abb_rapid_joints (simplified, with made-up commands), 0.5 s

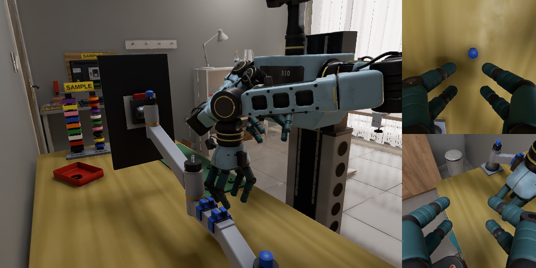R joints 51 6 -68 132 29 -82 126, 310 174 986, 37 75 -56, 90 -44 0, 48, tips 19 -32 131, 19 32 131, -19 32 131, -19 -32 131. L joints 98 50 -103 106 -88 82 -122, 465 202 862, 0 0 -100, -100 -5 0, 32, tips 18 24 131, 19 -24 131, -19 -25 131, -19 24 131. Torso joints 616. Base. Camera 794 665 1180, -47 -84 -27, -87 49 -4
T_ROB_R: MoveAbsJ [51.0,5.7,-68.3,131.5,29.3,-82.2,126.4], v10, fine, tool0;
T_ROB_R: g_MoveTo 48.4;
T_ROB_R: Set_thumb [18.6,-32.4,131.2];
T_ROB_R: Set_index [18.6,32.2,130.9];
T_ROB_R: Set_middle [-18.6,32.0,130.9];
T_ROB_R: Set_ring [-18.6,-32.2,130.9];
T_ROB_L: MoveAbsJ [97.7,50.5,-102.8,106.1,-87.7,82.1,-122.5], v10, fine, tool0;
T_ROB_L: g_MoveTo 32.3;
T_ROB_L: Set_thumb [18.4,24.3,131.0];
T_ROB_L: Set_index [18.6,-24.2,131.2];
T_ROB_L: Set_middle [-18.6,-24.5,131.3];
T_ROB_L: Set_ring [-18.6,24.1,131.1];
Set_torso [616.0];
Set_base [0.0,0.0,0.0];

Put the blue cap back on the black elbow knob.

T_ROB_R: g_MoveTo 48.8;
T_ROB_R: Set_thumb [18.6,-32.7,131.2];
T_ROB_R: Set_index [18.6,32.5,130.9];
T_ROB_R: Set_middle [-18.6,32.3,131.0];
T_ROB_R: Set_ring [-18.6,-32.1,130.9];
T_ROB_L: MoveAbsJ [94.0,50.4,-104.9,106.7,-91.3,78.0,-130.6], v80, fine, tool0;
T_ROB_L: g_MoveTo 32.4;
T_ROB_L: Set_thumb [18.5,24.1,131.0];
T_ROB_L: Set_index [18.6,-25.1,131.2];
T_ROB_L: Set_middle [-18.6,-25.1,131.4];
T_ROB_L: Set_ring [-18.6,23.9,131.1];
Set_base [-0.1,0.1,0.0];
